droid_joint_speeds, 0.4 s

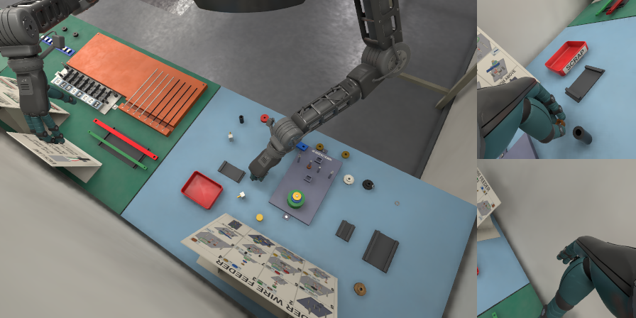R joints -30 59 47 129 66 -80 14, 405 -467 411, 0 0 -100, 100 0 0, 96, tips 15 -12 123, 21 106 124, 4 106 125, -13 107 122. L joints 17 31 -62 98 22 -43 11, 398 28 39, 0 1 -100, -66 75 0, 6, tips 15 -34 124, 24 -56 126, 7 -56 125, -10 -40 61. Torso joints 525. Base. Camera 751 64 974, -40 -12 -91, -6 99 -10

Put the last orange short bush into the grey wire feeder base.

[0.00, 0.00, 0.00, 0.00, 0.00, 0.00, 0.00, 0.00, 0.000, 0.000, 0.000, 0.000, 0.000, 0.000, 0.000, 0.000, 0.000, 0.000, 0.000, 0.000, -0.20, 0.49, 0.27, 0.52, 0.02, -0.10, 0.25, 1.00, 0.000, 0.000, 0.000, 0.000, 0.000, 0.000, 0.001, 0.003, 0.000, 0.000, -0.001, -0.004, 0.000, 0.000, 0.000, 0.000]
